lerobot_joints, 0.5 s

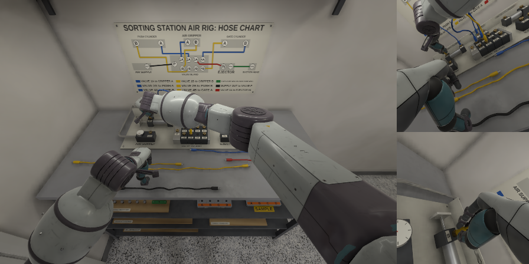R joints 79 -2 -88 58 30 -42 32, 850 288 85, 39 -8 -92, 67 70 23, 0, tips 21 47 152, 34 70 155, 8 56 152. L joints 8 34 -17 140 10 -93 40, 465 208 88, 5 0 -100, -99 -9 -5, 35, tips 23 -20 140, 23 -96 142, 9 -54 93. Torso joints 563. Base. Head 0 45. Camera 114 -1 666, 71 0 -70, 0 -100 0
{"right_j1.pos": 79.1, "right_j2.pos": -2.4, "right_j3.pos": -88.4, "right_j4.pos": 57.7, "right_j5.pos": 29.8, "right_j6.pos": -42.4, "right_j7.pos": 32.4, "right_grip.pos": 0, "right_thumb_x.pos": 20.6, "right_thumb_y.pos": 46.6, "right_thumb_z.pos": 152.2, "right_index_x.pos": 33.6, "right_index_y.pos": 70.0, "right_index_z.pos": 155.4, "right_middle_x.pos": 8.4, "right_middle_y.pos": 55.7, "right_middle_z.pos": 151.5, "left_j1.pos": 7.7, "left_j2.pos": 33.6, "left_j3.pos": -16.6, "left_j4.pos": 140.3, "left_j5.pos": 10.1, "left_j6.pos": -92.7, "left_j7.pos": 39.6, "left_grip.pos": 29, "left_thumb_x.pos": 22.6, "left_thumb_y.pos": -19.8, "left_thumb_z.pos": 139.9, "left_index_x.pos": 23.0, "left_index_y.pos": -96.1, "left_index_z.pos": 141.6, "left_middle_x.pos": 8.8, "left_middle_y.pos": -54.0, "left_middle_z.pos": 93.2, "t1.pos": 562.6, "forward.pos": 0.0, "left.pos": 0.0, "turn_left.pos": 0.0, "pan.pos": -0.1, "tilt.pos": 45.0}

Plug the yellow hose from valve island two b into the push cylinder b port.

{"right_j1.pos": 79.3, "right_j2.pos": -2.6, "right_j3.pos": -88.5, "right_j4.pos": 57.0, "right_j5.pos": 30.0, "right_j6.pos": -42.4, "right_j7.pos": 31.9, "right_grip.pos": 0, "right_thumb_x.pos": 24.2, "right_thumb_y.pos": 68.0, "right_thumb_z.pos": 144.3, "right_index_x.pos": 31.3, "right_index_y.pos": 57.8, "right_index_z.pos": 151.0, "right_middle_x.pos": 7.8, "right_middle_y.pos": 54.1, "right_middle_z.pos": 149.2, "left_j1.pos": 8.1, "left_j2.pos": 33.6, "left_j3.pos": -16.5, "left_j4.pos": 140.3, "left_j5.pos": 10.2, "left_j6.pos": -92.9, "left_j7.pos": 39.5, "left_grip.pos": 25, "left_thumb_x.pos": 24.6, "left_thumb_y.pos": -24.8, "left_thumb_z.pos": 132.9, "left_index_x.pos": 25.0, "left_index_y.pos": -91.1, "left_index_z.pos": 134.6, "left_middle_x.pos": 8.9, "left_middle_y.pos": -54.0, "left_middle_z.pos": 93.3, "t1.pos": 561.6, "forward.pos": 0.0, "left.pos": 0.0, "turn_left.pos": 0.0, "pan.pos": 0.0, "tilt.pos": 45.0}
